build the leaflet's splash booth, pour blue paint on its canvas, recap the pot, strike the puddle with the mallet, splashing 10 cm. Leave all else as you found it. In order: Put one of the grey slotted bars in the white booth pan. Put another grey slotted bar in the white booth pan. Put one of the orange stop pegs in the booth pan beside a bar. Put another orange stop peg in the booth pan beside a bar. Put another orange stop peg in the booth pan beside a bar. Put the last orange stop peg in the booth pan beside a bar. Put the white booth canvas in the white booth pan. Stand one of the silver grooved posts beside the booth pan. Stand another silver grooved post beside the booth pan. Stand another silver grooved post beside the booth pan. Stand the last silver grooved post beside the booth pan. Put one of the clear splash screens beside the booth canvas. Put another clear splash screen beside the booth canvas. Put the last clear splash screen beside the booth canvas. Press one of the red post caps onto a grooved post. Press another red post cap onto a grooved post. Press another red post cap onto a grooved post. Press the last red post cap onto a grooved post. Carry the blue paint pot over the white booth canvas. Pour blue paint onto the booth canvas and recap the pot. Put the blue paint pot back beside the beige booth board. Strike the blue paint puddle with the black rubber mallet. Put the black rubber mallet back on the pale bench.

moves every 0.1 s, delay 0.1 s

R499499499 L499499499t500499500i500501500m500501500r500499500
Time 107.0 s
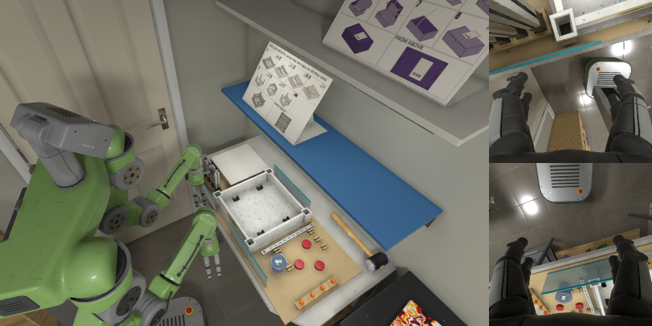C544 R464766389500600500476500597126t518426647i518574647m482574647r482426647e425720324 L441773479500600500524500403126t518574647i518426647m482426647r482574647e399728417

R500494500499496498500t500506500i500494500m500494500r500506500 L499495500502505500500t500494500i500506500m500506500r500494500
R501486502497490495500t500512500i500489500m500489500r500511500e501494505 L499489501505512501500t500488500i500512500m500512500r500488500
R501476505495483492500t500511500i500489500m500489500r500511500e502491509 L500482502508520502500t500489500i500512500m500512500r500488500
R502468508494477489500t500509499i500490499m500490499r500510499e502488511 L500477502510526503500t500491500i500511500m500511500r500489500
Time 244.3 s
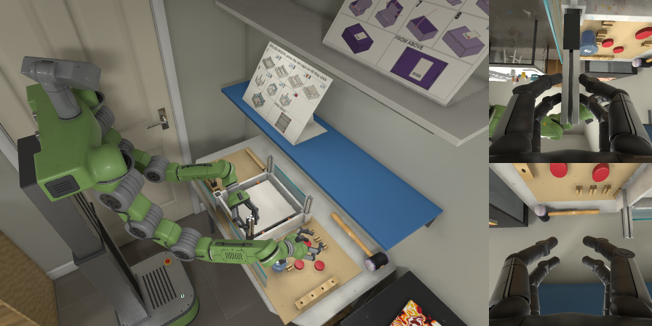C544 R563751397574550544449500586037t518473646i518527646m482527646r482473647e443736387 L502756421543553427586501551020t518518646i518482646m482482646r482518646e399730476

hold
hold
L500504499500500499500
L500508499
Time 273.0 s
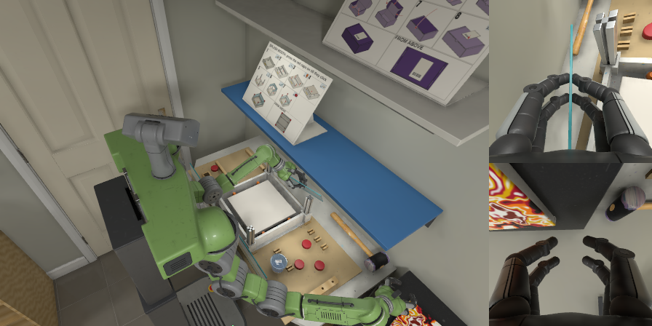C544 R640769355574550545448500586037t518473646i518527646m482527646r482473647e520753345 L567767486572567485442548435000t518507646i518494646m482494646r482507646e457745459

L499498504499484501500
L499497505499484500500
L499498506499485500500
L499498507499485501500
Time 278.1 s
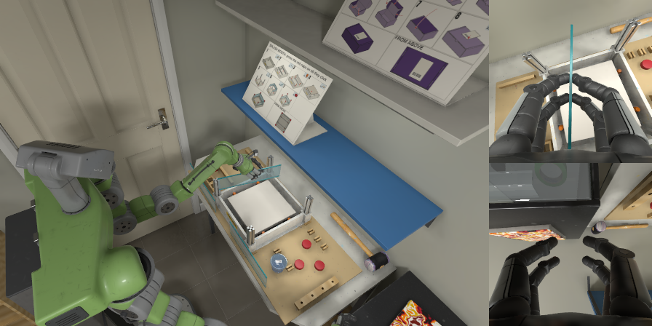C544 R590769325574550544449500586037t518473646i518527646m482527646r482473647e469753315 L513744489560575530530513406000t519507646i518494646m482494646r482507646e415730435

L487483545493487498500
L487490545495491498500
L489498536497495498500
L492505525499497499500
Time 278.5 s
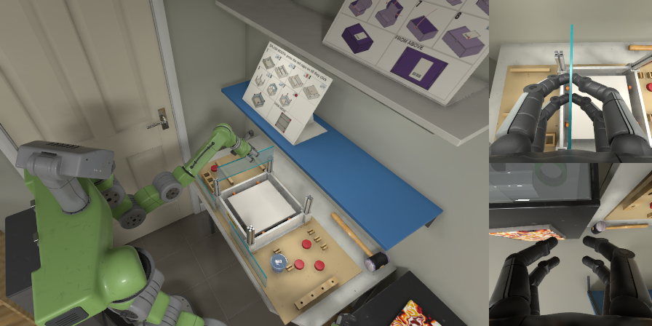C544 R590769325575550544449500586037t518473646i518527646m482527646r482473647e469753315 L508736508555577532549501413000t519507646i518494646m482494646r482507646e418721445

L495505512
L497501503
hold
hold
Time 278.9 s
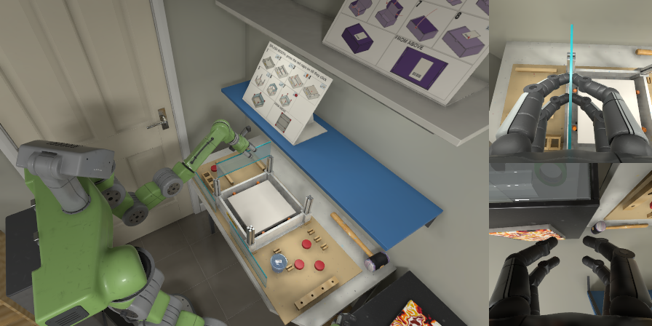C544 R590769325575550544449500586037t518473646i518527646m482527646r482473647e469753315 L506738515555577533552500414000t519507646i518494646m482494646r482507646e418721448

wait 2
L499499500
hold
L499499499
L499499499
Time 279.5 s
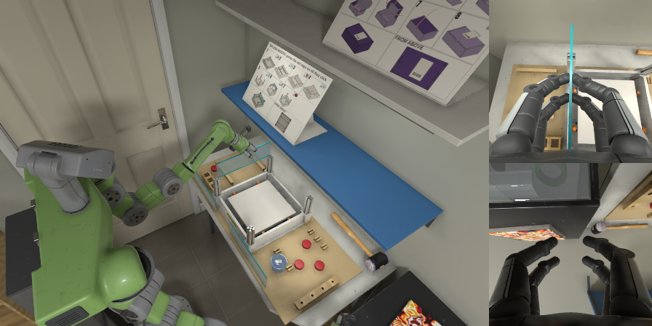C544 R590769325574550544449500586037t518473646i518527646m482527646r482473647e469753315 L506738515555577533552500414000t519507646i518494646m482494646r482507646e418721448

hold
hold
L497502499500501501500
L496505498
L496506498
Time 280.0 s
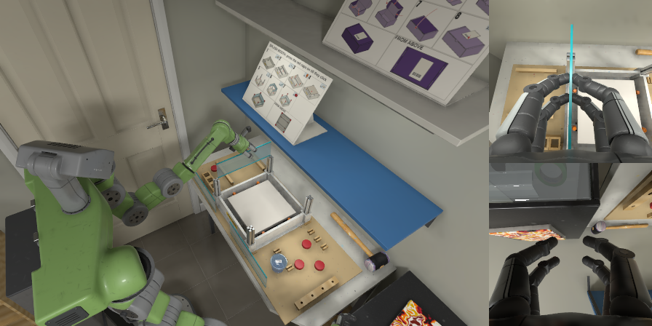C544 R590769325575550544449500586037t518473646i518527646m482527646r482473647e469753315 L506739514555577533551500414000t519507646i518494646m482494646r482507646e418721447

L497506499
L498506500
L499506500
hold
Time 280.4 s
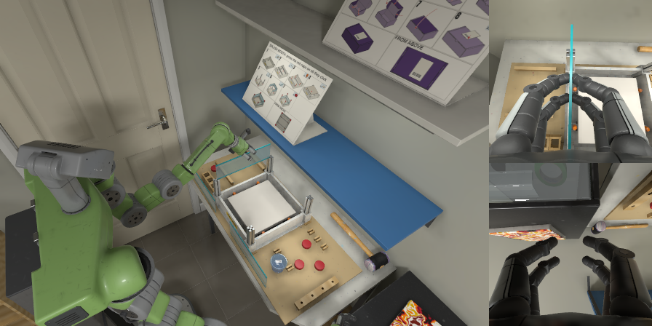C544 R590769325575550544449500586037t518473646i518527646m482527646r482473647e469753315 L506742514555577533551500414000t519507646i518494646m482494646r482507646e417723447

hold
hold
L498511499
L498522499
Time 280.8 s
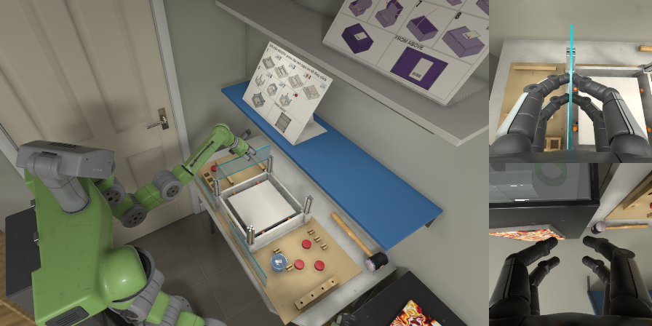C544 R590769325575550544449500586037t518473646i518527646m482527646r482473647e469753315 L506743514555577533551500414000t519507646i518494646m482494646r482507646e417723447

L498529500
L499528500501500500500
L498530500
L498528499
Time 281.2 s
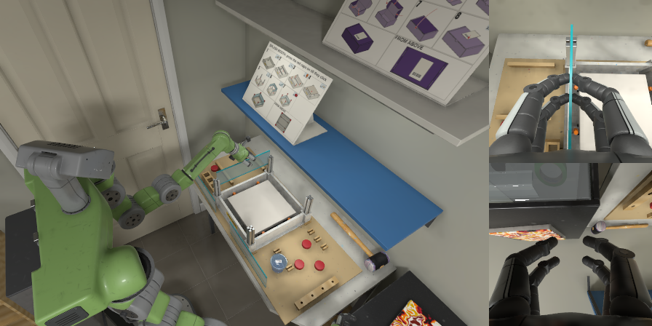C544 R590769325575550544449500586037t518473646i518527646m482527646r482473647e469753315 L506754514554577533551501414000t519507646i518494646m482494646r482507646e415729445

L498524499
L498518500
L498514500
L498511500t499476485i501537474m501536473
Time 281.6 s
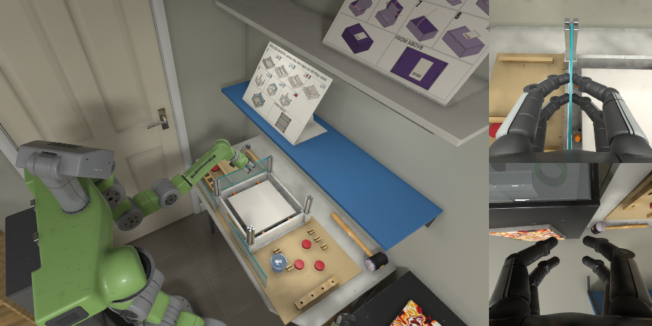C544 R590769325575550544449500586037t518473646i518527646m482527646r482473647e469753315 L505765514554577533551501414000t519507646i518494646m482494646r482507646e414733444

L499505499
hold
hold
hold
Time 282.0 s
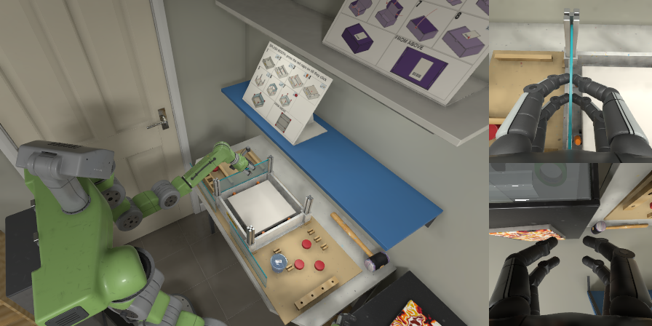C544 R590769325575550544449500586037t518473646i518527646m482527646r482473647e469753315 L505768514554577533551501414000t518507646i518494646m482494646r482507646e413735443

Lt500487494i500520490m500520489r500480490
Lt501500500i500501500m500501500r500499500
Lt500501500i500499500m500499500r500501500
Lt500501500i500499500m500499500r500501500
Lt500501499i500499499m500499499r500501499
Lt500502499i500498499m500498499r500502499
Lt500508499i500491499m500492499r500508499
Lt500507500m500492500r500507500
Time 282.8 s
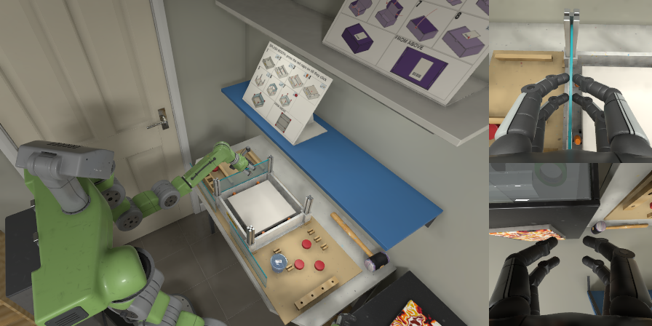C544 R590769325575550544449500586037t518473646i518527646m482527646r482473647e469753315 L505768514554577533551501414003t518510646i518491647m482491646r482510646e414735444

Lt500505501i500494501
Li500498501
R496500502501501503500t500504500i500495500m500495500r500505500 L499494501
R491501505502503508500t500510500i500490500m500490500 L499483501
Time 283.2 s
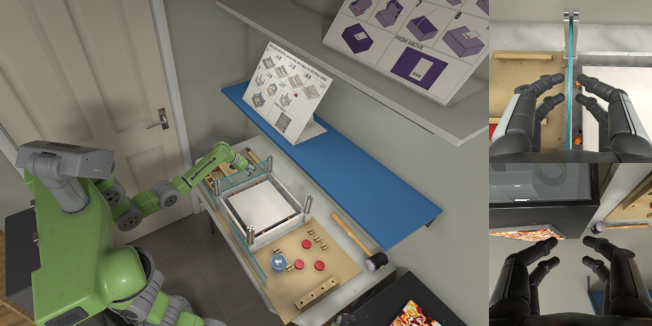C544 R590769325575550544449500586037t518473646i518527646m482527646r482473647e469753315 L505768514554577533551501414018t518517646i518483647m482483646r482517646e414735443

R484503510504504515500i500494500r500505500 L498474500
R478505515506506522500t500504500i500495500m500496500r500505500 L498472500e506493504
R475506518507507527500t500501500i500497500m500497500r500505500e503493504 L499479500e505494504
R473506520508508530500t500502500i500496499m500496499r500504499 L499489500
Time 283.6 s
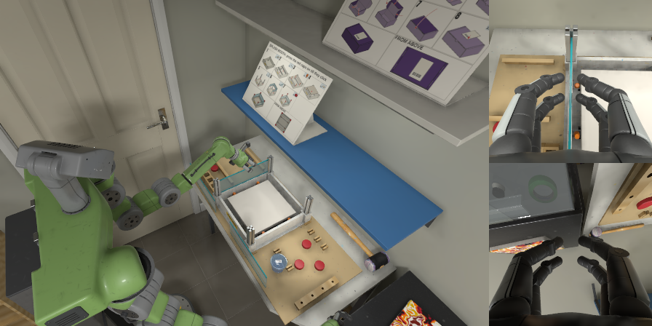C544 R584771328566562543457485589021t518483646i518520646m482518646r482479647e469751317 L505759514554577533551501414018t518517647i518483647m482483646r482517646e415732444

R473507520508508531500t500512496i500482493m500482493r500517493
R473506519509507531500t500503499i500495498m500495498r500506498
R473506519509507531500t500497501i500503502m500504502r500498502
R473506518509507532500
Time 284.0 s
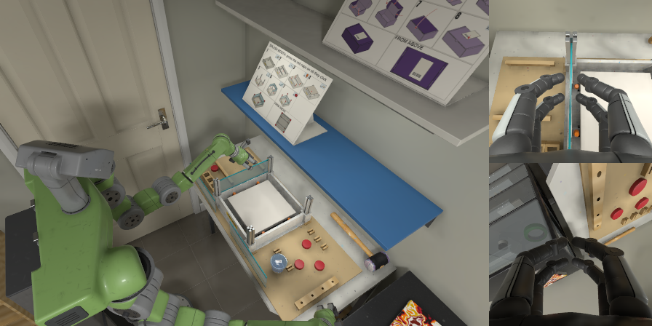C544 R572774337540580545480460589002t518490644i518508643m482507642r482491643e473745319 L505756514554577533551501414018t518517647i518483647m482483646r482517646e415731445

R472505518509507532500
R472506519508506532500
R472506519508506531500
R471506519507507531500
